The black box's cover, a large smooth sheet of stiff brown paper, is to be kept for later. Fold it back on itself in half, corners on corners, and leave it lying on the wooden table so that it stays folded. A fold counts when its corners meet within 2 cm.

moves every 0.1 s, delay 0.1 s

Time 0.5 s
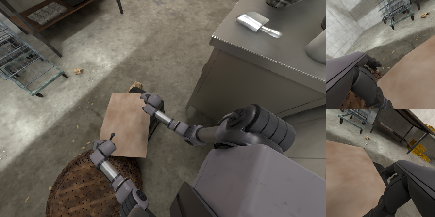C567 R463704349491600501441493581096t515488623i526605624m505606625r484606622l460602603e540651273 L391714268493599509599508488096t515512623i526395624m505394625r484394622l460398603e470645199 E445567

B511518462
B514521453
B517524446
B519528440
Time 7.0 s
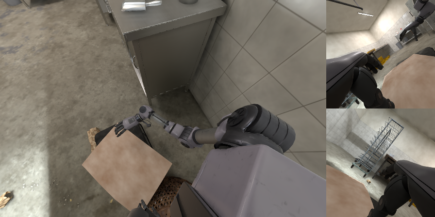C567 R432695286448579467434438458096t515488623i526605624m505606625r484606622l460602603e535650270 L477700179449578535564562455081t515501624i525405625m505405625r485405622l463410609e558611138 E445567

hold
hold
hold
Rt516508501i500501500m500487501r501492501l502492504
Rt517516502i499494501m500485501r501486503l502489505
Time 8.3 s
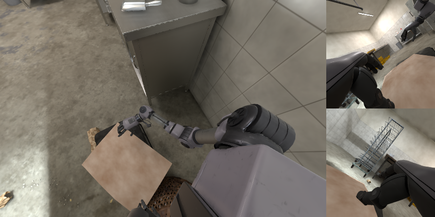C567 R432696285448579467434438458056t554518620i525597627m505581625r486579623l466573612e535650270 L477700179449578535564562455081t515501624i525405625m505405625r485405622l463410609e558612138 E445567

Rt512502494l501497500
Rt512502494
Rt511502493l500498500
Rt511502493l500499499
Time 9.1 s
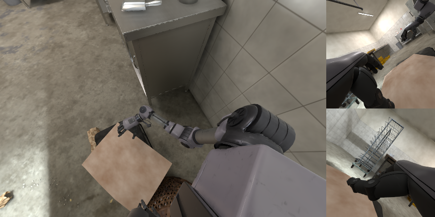C567 R432696285448579467434438458051t583523603i525597627m505580625r487577621l467569611e535650270 L477700179449578535564562455081t515501624i525405625m505405625r485405622l463410609e558612138 E445567

Rt509504491l501495499
Rt508504491l501496499
Rt506503492 E507500
Rt504502495 E526501
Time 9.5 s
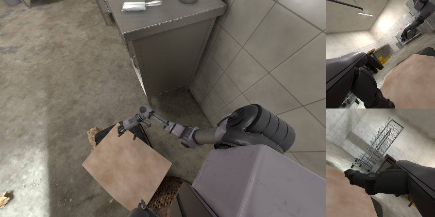C567 R432696285448579467434438458046t595528592i525597627m505580625r487577621l469562610e535650270 L477700179449578535564562455081t515501624i525405625m505405625r485405622l463410609e558612138 E445567

E556501
E589502
E618502
E640503
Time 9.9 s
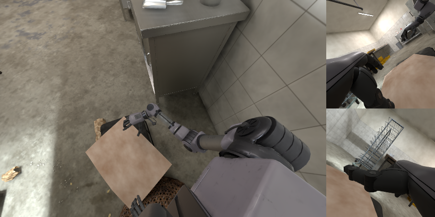C568 R443696297442579478427438471044t599530587i525597627m505580625r487577621l469561610e541650262 L467700184456578544555562444081t515501624i525405625m505405625r485405622l463410609e539611129 E456567

E652503
E653503
E643503
E622503
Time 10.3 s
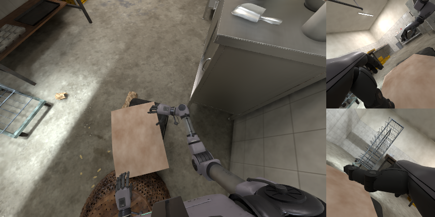C568 R491695319440579516424438520044t599530587i525597627m505580625r487577621l469561610e550649233 L444700213491578561511562422081t515501624i525405625m505405625r485405622l463410609e470611126 E492568

E593502
E559501
hold
hold
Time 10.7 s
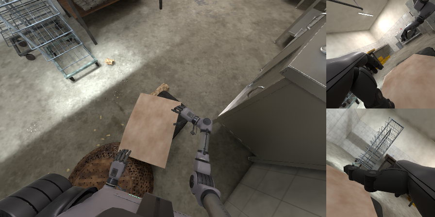C569 R529695315453579540440438551044t599530587i525597627m505580625r487577621l469561610e544649212 L440700240518578559476562425081t515501624i525405625m505405625r485405622l463410609e425611151 E518569

hold
hold
hold
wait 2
R500502500e501503501 L500503500e500503500
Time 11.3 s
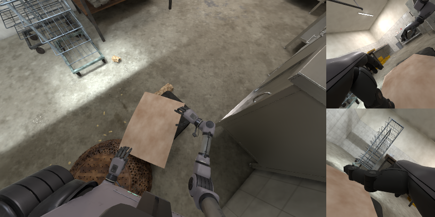C569 R532695313455579542442438553044t599530587i525597627m505580625r487577621l469561610e543649210 L441700243521578558473562426081t515501624i525405625m505405625r485405622l463410609e422611154 E520569

R500509500e501509501 L500509500e500509500
R500517500e501516501 L500517500e500517500
R500523500e501520501 L500523500e500522501
R500526500e502521502 L500526500e500525502
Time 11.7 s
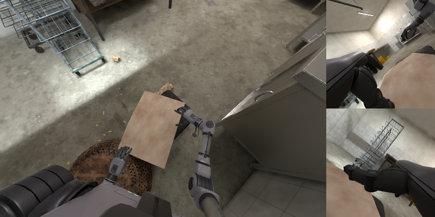C569 R532696313455579542442438553044t599530587i525597627m505580625r487577621l469561610e543648210 L441700243521578559473562426081t515501624i525405625m505405625r485405622l463410609e422610154 E520569

R500523500e502521501 L500523500e500523501
R500520500e501521500 L500520500e500521500
R500518500e500520500 L500519500e500519499
R500520500e501520501 L500520500e500520500
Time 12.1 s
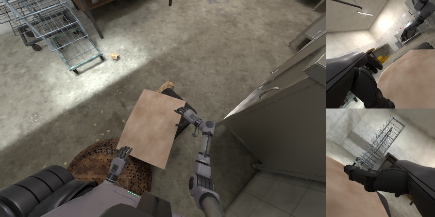C569 R532697313455579542442438553044t599530587i525597627m505580625r487577621l469561610e543648211 L441701243521578559473562426081t515501624i525405625m505405625r485405622l463410609e422611155 E520569

R500520500e501520501 L500519500e500520500
R500520500e501520500 L500520500e500520500
R500519500e500520500 L500519500e500520500
R500517500e500520500 L500517500e500518499
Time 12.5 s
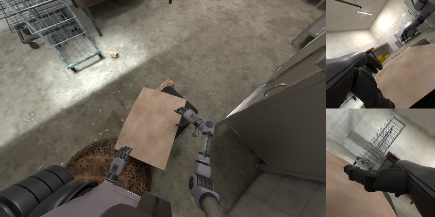C569 R532697313455579542442438553044t599530587i525598627m505580625r487577621l469561610e543648211 L441702243521578559473562426081t515501624i525405625m505405625r485405622l463410609e422611155 E520569

R500513500e499520499 L500513500e500515497
Re499512499 L500506500e500508497
hold
hold
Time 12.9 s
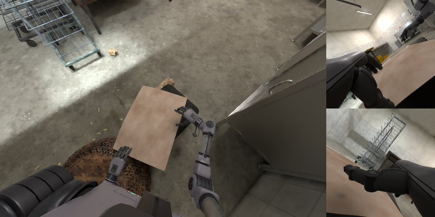C569 R532695314455578542442438553044t599530587i525598627m505580625r487577621l469561610e543649210 L441699243521578558473562426081t515501624i525405625m505405625r485405622l463410609e422611154 E520569

hold
R500501500
R500503501
R499515507
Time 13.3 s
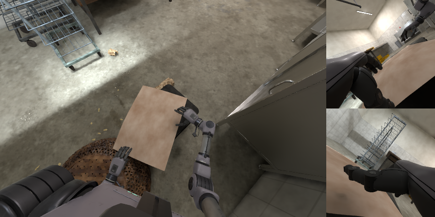C569 R532695313455579542442438553044t599530587i525598627m505580625r487577621l469561610e543649210 L441700243521578559473562426081t515501624i525405625m505405625r485405622l463410609e422611154 E520569

R498528514
R499532514
R500527509
R500522503500500500500
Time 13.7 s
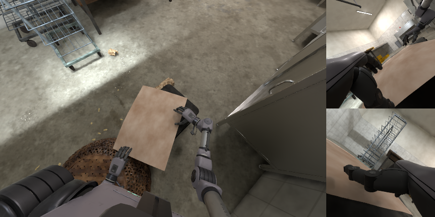C569 R531706318454578542443438553044t599530587i525598627m505580625r487577621l469561610e546646218 L441700243521578559473562426081t515501624i525405625m505405625r485405622l463410609e422611154 E520569

R500516500
R499513499
R499512500
R499511499
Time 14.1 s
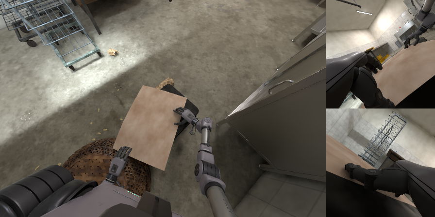C569 R531712319454578542443437553042t599534585i525598627m505582625r487577621l469561610e550643225 L441700243521578558473562426081t515501624i525405625m505405625r485405622l463410609e422611154 E520569

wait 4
R498509497
hold
L498499499
hold
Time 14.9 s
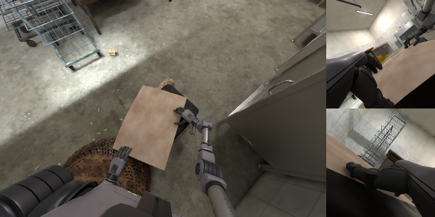C569 R531712319453577543443437553040t599535585i525598627m505583625r486578621l469563610e551642226 L441700243521578559473562426081t515501624i525405625m505405625r485405622l463410609e422611154 E520569

hold
hold
R498508497 L497509497t500497500i500505500m500503500r500503500l501503501
R498507497 L496519494t500495500i499507500m500505500r500505500l501504501
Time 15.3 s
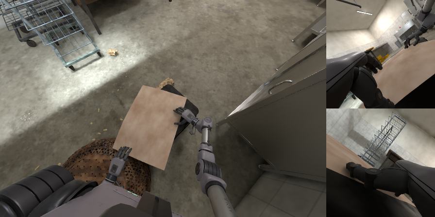C569 R531712319453577543443437553040t599535585i525598627m505583625r486578621l469563610e551643226 L440700242521578559473562426081t515501624i525405625m505405625r485405622l463410609e421611154 E520569

L496523494i499507500m500505500r500505500l501504500
L497522496t500496500i499507500m500505500r500505500l500502499
L499518502t500495500i499507500m500505500r500505500
L502514509i499506500m500505500r500505500
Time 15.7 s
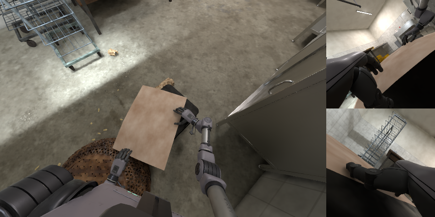C569 R531712319454578543443437553041t599535585i525598627m505583625r486578621l469563610e551643226 L439710241521578559473562427068t515496624i524415625m505411625r485411622l464417610e421617158 E520569

L505507516t500496500i499506500m500505500r500505500l500502499
L506502519t500496500i500505500m500505500r500505500l501505500
L504499513500500499500t500496500i500505500m500505500r500505500l501506500
L501498504t500495500i500505500m500505500r500505500l501506500
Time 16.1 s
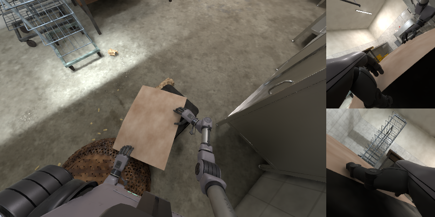C569 R531712319454578543443437553041t599535585i525598627m505583625r486578621l469563610e551643226 L442712248521578559473562427056t515490624i523422625m505418625r486418622l465420609e422622161 E520569

L499497499t500496500i500504500m500505500r500505500l501506500
L499496498501500500500t499496500i500504500m500505500r500505500l501506500
L499494499502500500500t499496500i500504500m500505500r500505500l501506500
L499493499502500499500t500495500i500504500m500505500r500505500l501505500
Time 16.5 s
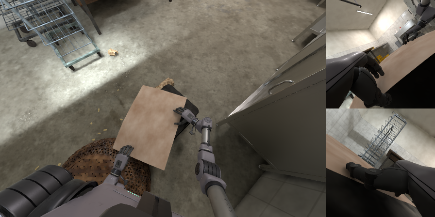C569 R531712319454578543443437553041t599535585i525598627m505583625r486578621l469562610e551643226 L442711248522577560474563427045t515486624i523427625m505424625r487424622l467428609e422621161 E520569

L499493499502500499500t500495500i500504500m500505500r500505500l501505500
L499492500502500499500t500495500i500504500m500505500r500505500l501505500
L499492500503500499500t500495500i500504500m500505500r500505500l501504500
L499492500t500495500i500504500m500505500r500505500l501504500
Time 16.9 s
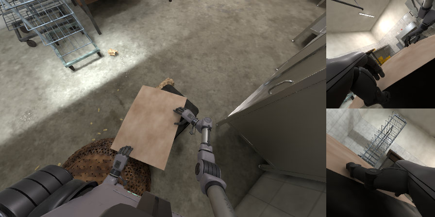C569 R531712319454578543443437553041t599535585i525599627m505583625r486578621l469562610e551643226 L442707248523575562475566429035t515481625i522432625m505430625r487430622l468434609e422620160 E520569

L500493500502500500500t500495500i500504500m500505500r500505500l501504500
L500493500502500499500t500494500i500504500m500505500r500505500l501504500
L499494499502500499500t500494500i500504500m500505500r500505500l501504500
L499495499t500494500i500504500m500505500r500505500l501504500
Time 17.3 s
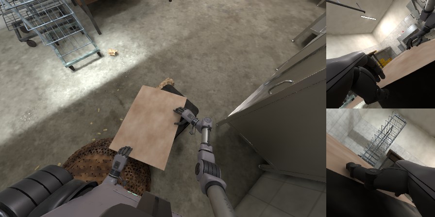C569 R531712319454578543443437553041t599535585i525599627m505583625r486578621l469562610e551643226 L442704248524573564476568431023t515474625i522437625m505436625r488436622l469439609e422619159 E520569

L499496499501500500500t500494500i500504500m500505500r500505500l501504500
Lt500494500i500504500m500505500r500505500l501504500
Lt500494500i500504500m500505500r500505500l501504500
Lt500494500i500504500m500505500r500505500l501504500
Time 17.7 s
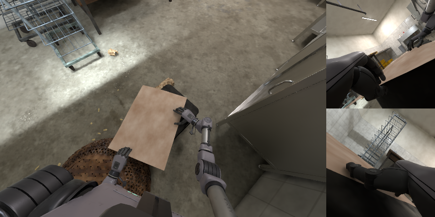C569 R531712319454578543443437553041t599535585i525599626m505583625r486578621l469562610e551643226 L442703248524572565476569432010t515467625i521442625m505443625r488442622l470444609e422618159 E520569

Lt500494500i500504500m500505500r500505500l501505500
Lt500494500i500504500m500506500r500505500l501505500
Lt500494499i500505500m500506499r500505500l501505500
L500498500499500500500t500492499i500505500m500507499r500506500
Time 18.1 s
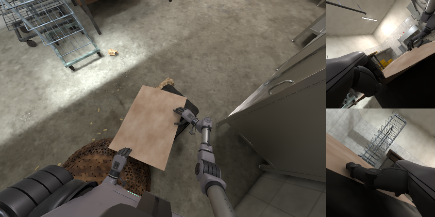C569 R531712319454578543443437553041t599535585i525599626m505583625r486578621l469562610e551643226 L442703248524572565476569432001t515462625i521446625m505447627r489448622l471449609e422618159 E520569

L501489503493500502500t500496499i499506499
L502480508487500505500t501494498i500503499m500504498
L501479518485499506500t502480493i499509496m500507496
L500485524486498507500t504468486i499515493m500510494
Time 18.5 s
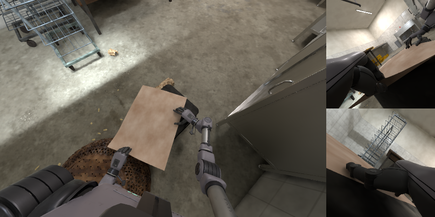C569 R531712319454578543443437553041t599535585i525599626m505583625r486578621l469562610e551643226 L443697251520581555473559424000t514464626i521448626m505449627r489453622l472452609e422614155 E520569

L499492517492498505500t505461481i498520491m500512493
L499497506
L499500499499500500500
hold
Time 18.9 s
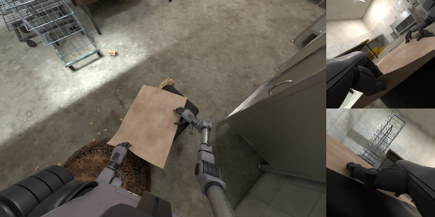C569 R531712320454578543444437553041t599536585i525599626m505583625r486578621l469562610e550643225 L442695256515587547472549418000t514461625i521448626m505449627r489452622l472452609e422612154 E520569

hold
L500501499
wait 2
L499500501
L498499504498499501500
L497498509496498503500
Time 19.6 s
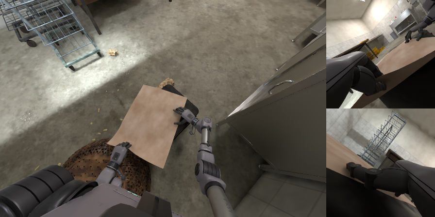C569 R531712320454578543444437553041t599536585i525600626m505583625r486578621l469562610e550643226 L442695256515587547471549418000t514461625i521448626m505449627r489452622l472452609e422612154 E520569

L496496514494497504500
Ri500501500 L497494517491497504500
L498491517489498504500
L500488513489499504500
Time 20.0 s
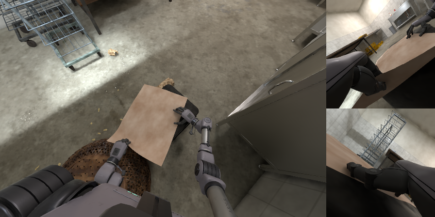C569 R531712320455578544444437553040t599536585i525600626m505584625r486578621l469562610e550643225 L441693262510592539472540413000t514460625i521447626m505449627r489452622l472452609e422614156 E520569

Ri500499500 L502487509489500503500
Ri500498500 L503488505490501502500
Ri500497501 L503489503492502502500
Ri500495501 L502492501494502501500
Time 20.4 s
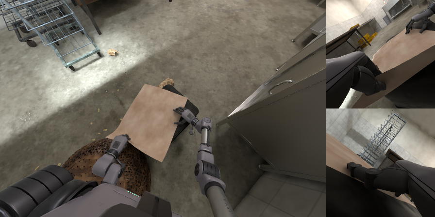C569 R531712320455578544444437553040t598537585i525599626m505584625r486578621l469562610e550643225 L441688266506597524471525408000t514460625i521447626m505449627r489452622l472452609e422617158 E520569

L501496499
Ri500499500 L500499498
Ri500499500
Ri500498500
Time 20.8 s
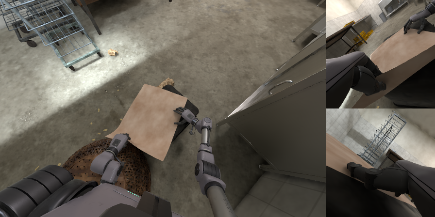C569 R531712320455578544443437553038t598537585i525594627m505584625r486578621l469562610e550643225 L442686266506598519469520407000t514460625i521447626m505449627r489452622l472452609e423618158 E520569

hold
Ri500498500
Ri500497500
L500501498
Ri500497500
Ri500497500 L500501498
hold
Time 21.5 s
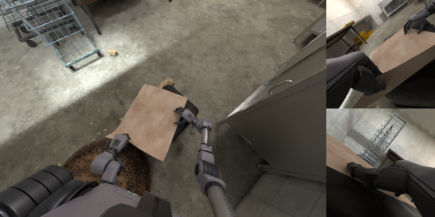C569 R531712320454578544443437553035t598537585i524588627m505584625r486578621l469562610e550643225 L442686266506598519469520407000t514460625i521447626m505449627r489452622l472452609e423618158 E520569

Ri500497500
Ri500498499 L500500500499500500500
Ri500498499 L506495507494501501500
R499506495i500497499 L514489516489502502500
Ri500495499 L518489522486503503500i498522490
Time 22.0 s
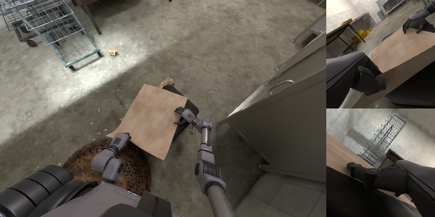C569 R531712320454578543443437553033t598536585i524585626m505584625r486578621l469562610e551643226 L444685268505599513468514406000t514460625i521447626m505449627r489452622l472452609e424620160 E520569

R499505495 L517491524485502503500
L515487527485502504500
R498505494 L513481530486501505500
R497506491 L513474531487500504500
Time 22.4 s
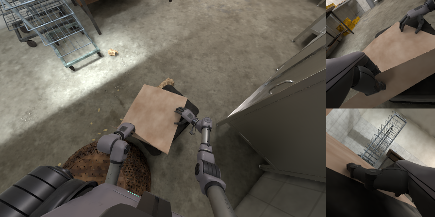C569 R531712320454578543443437553033t598535586i524583626m505583626r486578621l469562610e550643226 L450679278499600493465493407000t513459625i521446627m505449626r489452622l472452609e434637177 E520569

R496506489 L512471531488500504500
R494506485 L513473533488500505500
R493506481 L516478535487500505500
R492506478 L519488537489500505500
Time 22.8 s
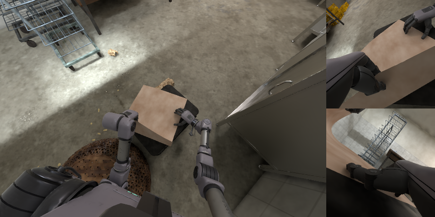C569 R530712317454578543443437553033t598535586i524583626m505583626r486578621l469562610e549645222 L456668292492597475466474410000t513459625i521446627m505449627r489452623l472452609e445650207 E520569

R491506477 L520498539491501504500
R490506475 L521508539492501504500
R490506473 L519513538492500504500
R489506471 L518516539490500505500
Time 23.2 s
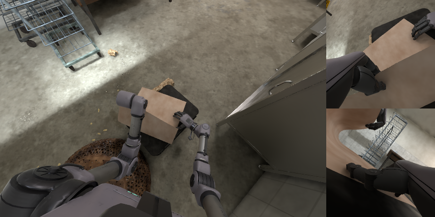C569 R528712309454578543443437553033t598535586i524583626m505583626r486578621l469562610e545648213 L464668309485591462467459415000t513459625i521446627m505449627r489451623l472452609e454650234 E520569

R489506469 L516517539489501505500
R489506468 L514520538488501505500
R489506469 L512524535488500504500
R490506473 L510530529491500503500
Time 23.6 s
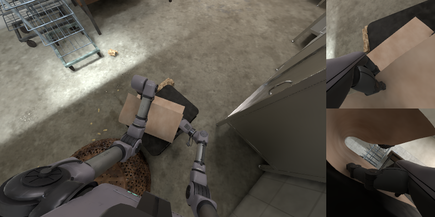C569 R524712299454578543443437554033t598535586i524583625m505583626r486578621l469562610e539651201 L471675326478581446470442424000t513459625i521446627m505449627r489451623l472451609e458644256 E520569

R492506479 L508534523495500502500
R495506484 L506536516
R497506488 L504534511
L502530506
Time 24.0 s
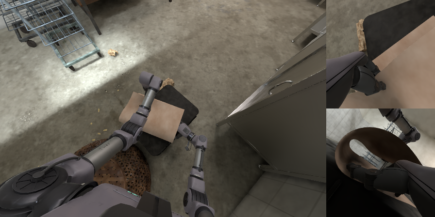C569 R522712293454578543444437554033t598535586i524583625m505583626r486578621l469562610e536652194 L474688336476576440472435429000t513459625i521445627m505449627r489451623l472451610e460636270 E520569

L502528504
L501526502
L500524501
L499516499
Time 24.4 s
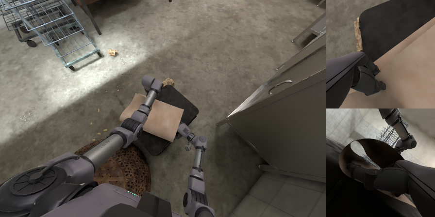C569 R521712292454578543444437554033t598535586i524583625m505583626r486578621l469562610e536652194 L475699339476576440472436429000t513459625i521445627m505449627r489452623l472451610e461633273 E520569

hold
hold
hold
L500501498
L502502504501500499500
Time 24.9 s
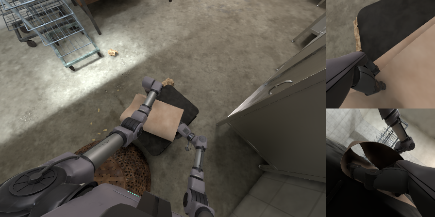C569 R521712292454578543444437554033t598536586i524583625m505583626r486578621l469562610e536652194 L475702339477577440472436428000t513459625i521445627m505449627r489452623l472451610e461633274 E520569

L504503510
L505503513502500500500
R498505495 L505504512
R498504494 L503507507
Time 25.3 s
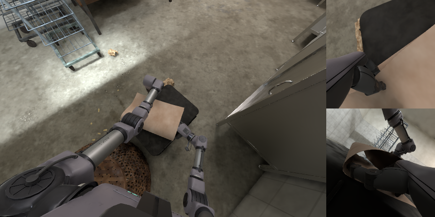C569 R521712292454578543444437554032t598536586i524583625m505583626r486578621l469562610e536652194 L477703344477578442472437427000t513459625i521445627m505449627r489452623l472451610e462629279 E520569

R500502494 L500508503501501499500
R506496492
R516491489i500498500 L498503498
R530492485 L499503498
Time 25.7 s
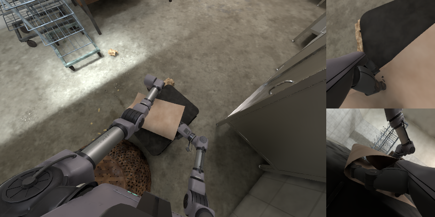C569 R523710291454578542443438554030t597536587i524581625m505581625r487577621l469561610e537652193 L478705346477578442471438427000t513459625i521445627m505449627r489452622l472451610e464624283 E520569

R539495482
R540490483
R532480487
R517466492
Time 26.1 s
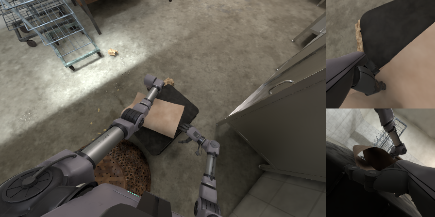C569 R539706285455578542443438554035t599530587i524581625m505580625r487577621l469561610e548652186 L478705346477578442471438427000t513459625i521445627m505449627r489452622l472451610e463624283 E520569

R505456497
R496452502
R490456506500499500500
R478470514500498501500
